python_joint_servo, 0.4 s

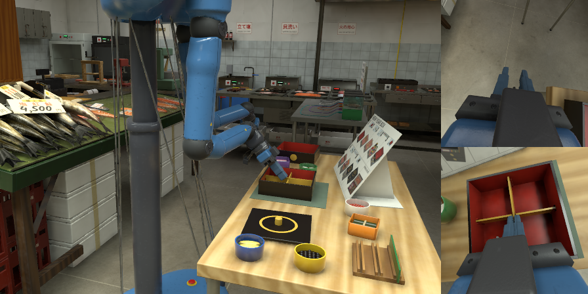R joints -44 -14 109 -40 -84 75, 403 -102 873, 58 -33 -74, -50 -87 0, 3. L joints 30 0 98 -25 -59 35, 471 535 900, 36 62 -69, 87 -50 0, 27. Torso joints 741. Base. Camera -138 -1411 1345, 21 94 -25, 98 -21 2
right.servo_j([-0.773, -0.240, 1.909, -0.706, -1.463, 1.302])
right.gripper.move(0.003)
left.servo_j([0.524, 0.009, 1.717, -0.432, -1.038, 0.615])
left.gripper.move(0.027)
torso.move(0.741)
base.move(0.000, 0.000, 0.000)

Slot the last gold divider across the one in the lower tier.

right.servo_j([-0.771, -0.238, 1.883, -0.707, -1.443, 1.317])
right.gripper.move(0.000)
left.servo_j([0.524, 0.010, 1.716, -0.432, -1.038, 0.616])
